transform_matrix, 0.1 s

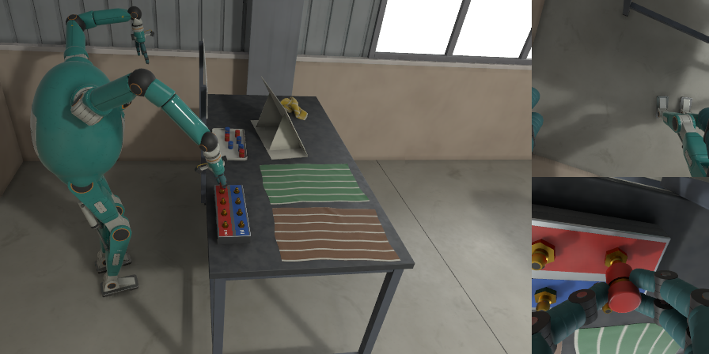R 424 -562 92, 32 13 -94, 6 99 15, 14, tips 0 -16 144, 12 16 145, -12 16 146. L 373 485 266, 13 0 -99, 0 -100 0, 126, tips 0 75 145, 12 -74 147, -12 -74 147. Base. Camera -116 -1816 1060, 42 71 -56, 89 -45 9
right matrix: -0.944 0.057 0.325 0.424 0.102 0.987 0.125 -0.562 -0.313 0.151 -0.938 0.092; gripper: 0.014; thumb: 0.000 -0.016 0.144; index: 0.012 0.016 0.145; middle: -0.012 0.016 0.146
left matrix: 0.992 0.005 0.126 0.373 0.005 -1.000 -0.002 0.485 0.126 0.002 -0.992 0.266; gripper: 0.126; thumb: 0.000 0.075 0.145; index: 0.012 -0.074 0.147; middle: -0.012 -0.074 0.147
base: 0.000 0.000 0.000

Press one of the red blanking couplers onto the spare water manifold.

right matrix: -0.944 0.057 0.325 0.424 0.103 0.987 0.125 -0.563 -0.314 0.152 -0.937 0.090; gripper: 0.000; thumb: 0.000 0.008 0.133; index: 0.012 -0.005 0.136; middle: -0.012 -0.007 0.135
